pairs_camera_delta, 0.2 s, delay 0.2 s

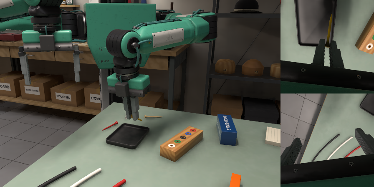R -226 -39 632, -1 95 32, 97 -8 24, 110. L -22 62 709, 10 91 40, 88 11 -47, 10. Camera 377, 0 -95 -32

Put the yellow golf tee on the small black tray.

R: position x=+0 y=+0 z=+0 rotation rx=-0.1 ry=+0.0 rz=+0.0 | L: position x=-26 y=+32 z=+18 rotation rx=+14.8 ry=+5.2 rz=-5.4 grip=-10
